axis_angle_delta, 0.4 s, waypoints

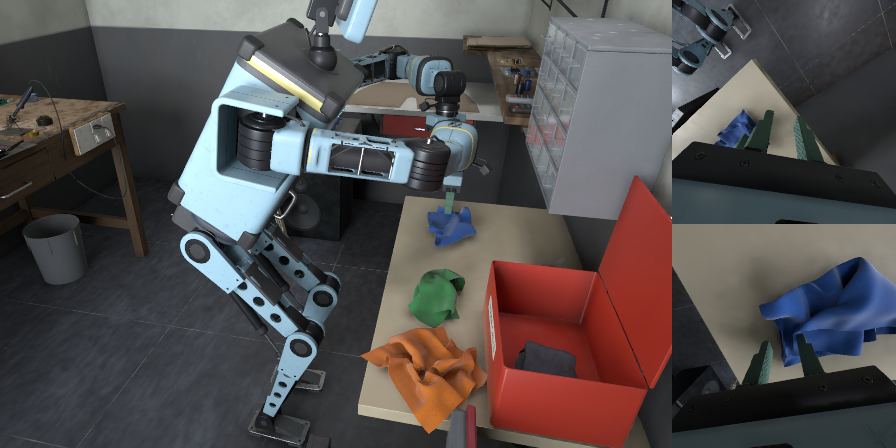R 466 137 38, -1 6 -100, 0 -100 -6, 35. L 433 278 134, 1 -11 -99, 76 64 -6, 30. Base. Camera 430 -1146 672, -19 85 -49, 97 22 0

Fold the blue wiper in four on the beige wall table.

right position: -0.2 -3.5 4.7; rotation: 0.99 0.15 -0.01 0.5
left position: 0.0 0.0 0.0
base: 0.0 0.0 -0.1
